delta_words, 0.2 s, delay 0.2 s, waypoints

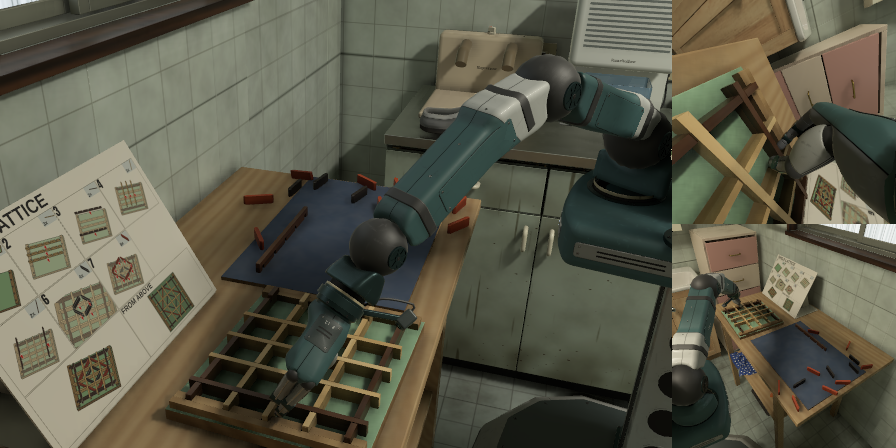R -57 620 704, -42 90 12, -37 -5 -93, 5, tips 15 31 124, 16 61 125, 6 42 71. Base. Camera 662, 1 45 89, 100 -1 0

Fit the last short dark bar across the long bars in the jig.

R up 28 away 5 open 2t500500500i500503500m500501503 B500500500
